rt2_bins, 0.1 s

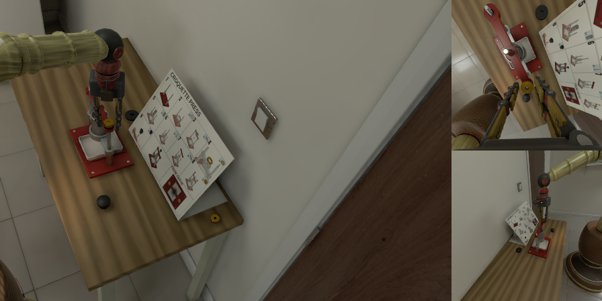R 596 180 1012, 0 0 -100, 86 -51 0, 37. Base. Camera 203 -582 1944, 52 40 -75, 77 -61 20

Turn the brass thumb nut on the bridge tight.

0 128 128 128 127 129 168 183 128 128 128
